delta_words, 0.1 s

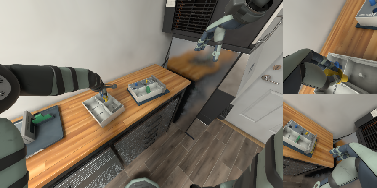R 228 123 344, -1 100 0, -14 0 99, 81, tips 13 -10 103, 18 89 104, 3 90 105, -11 90 102. L -227 410 426, 0 100 -1, 31 -1 -95, 7, tips 12 -28 104, 18 -46 105, 2 -49 105, -11 -42 102. Base. Head -8 43. Camera 1579, 0 68 73, 100 0 0

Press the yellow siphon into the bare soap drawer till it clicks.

R right 0 tipaway 0t500500500 L right 20 down 20 away 3 cw 1 close 7t501486495i499509496m501506497r500500500 B500500500
